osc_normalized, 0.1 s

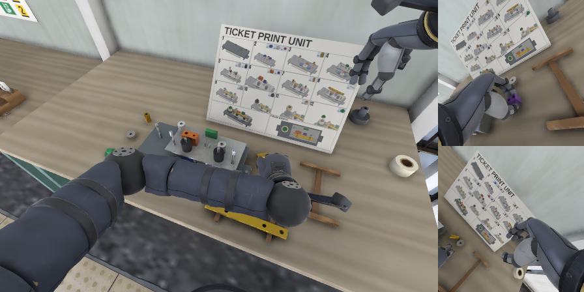R 490 -289 1131, 1 0 -100, 100 -9 1, 34, tips 15 22 125, 24 71 126, 7 71 125, -10 40 66, -21 40 59. L 435 -156 875, 24 -3 -97, -96 12 -24, 19, tips 15 -29 124, 24 -63 125, 7 -63 125, -10 -40 66, -21 -39 60. Base. Head 0 50. Camera 139 -11 1375, 64 1 -77, 0 -100 -1

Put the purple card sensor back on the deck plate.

[0.000, 0.000, 0.000, 0.000, 0.000, 0.000, 0.29, 0.000, 0.000, 0.000, 0.000, 0.000, 0.000, 0.000, 0.000, 0.000, 0.000, 0.000, 0.000, 0.000, 0.000, 0.000, 0.000, 0.000, 0.000, 0.000, 0.000, 0.000, 0.74, 0.002, -0.011, 0.000, 0.000, 0.008, 0.000, 0.000, 0.008, 0.000, 0.000, 0.000, 0.000, 0.000, 0.000, 0.000, 0.000, 0.000, 0.000, 0.000, 0.000]
